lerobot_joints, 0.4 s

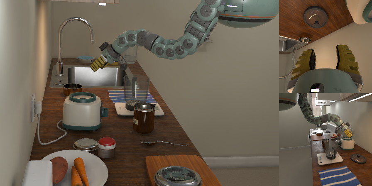R joints 79 8 4 21 13 -22 -5, 330 -505 1130, 19 -67 -72, 97 26 2, 53. Torso joints 898. Camera 1712 709 1563, -78 -55 -29, -59 81 6
{"j1.pos": 79.1, "j2.pos": 8.4, "j3.pos": 4.3, "j4.pos": 21.3, "j5.pos": 12.7, "j6.pos": -22.2, "j7.pos": -4.6, "grip.pos": 61, "t1.pos": 897.7}

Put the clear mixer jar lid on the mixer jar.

{"j1.pos": 76.7, "j2.pos": 13.0, "j3.pos": 5.0, "j4.pos": 17.1, "j5.pos": 6.6, "j6.pos": -21.9, "j7.pos": 2.5, "grip.pos": 59, "t1.pos": 897.7}
